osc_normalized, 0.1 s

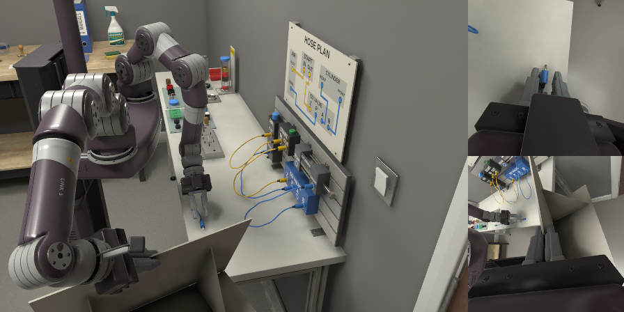R 223 -589 309, 49 61 -62, 36 -79 -49, 7. L 282 -125 40, 17 -72 -68, -98 -22 -1, 26. Base. Camera 367 -1121 847, 2 86 -51, 100 -2 0

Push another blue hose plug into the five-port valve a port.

[0.000, 0.000, 0.000, 0.000, 0.000, 0.000, 0.99, 0.002, 0.000, -0.006, 0.000, 0.000, 0.000, 0.45, 0.000, 0.000, 0.000]
